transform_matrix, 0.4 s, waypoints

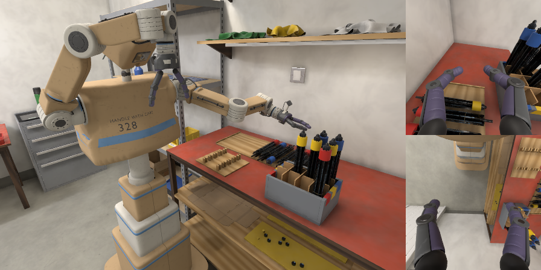R 282 33 1269, 0 0 -100, 0 100 0, 126, tips 0 -74 146, 0 74 147. L 504 651 1041, 96 8 -28, 12 -98 13, 39, tips 0 28 146, 0 -28 146. Base. Camera 933 -395 1447, -69 61 -39, 67 74 -4
right matrix: -1.000 0.000 -0.003 0.282 0.000 1.000 -0.002 0.033 0.003 -0.002 -1.000 1.269; gripper: 0.126; thumb: 0.000 -0.074 0.146; index: 0.000 0.074 0.147
left matrix: 0.260 0.119 0.958 0.504 0.160 -0.984 0.079 0.651 0.952 0.133 -0.275 1.041; gripper: 0.039; thumb: 0.000 0.028 0.146; index: 0.000 -0.028 0.146
base: 0.000 0.000 0.000

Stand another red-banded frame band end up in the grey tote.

left matrix: 0.217 0.565 0.796 0.419 0.391 -0.798 0.460 0.715 0.895 0.211 -0.394 0.983; index: 0.000 -0.027 0.146
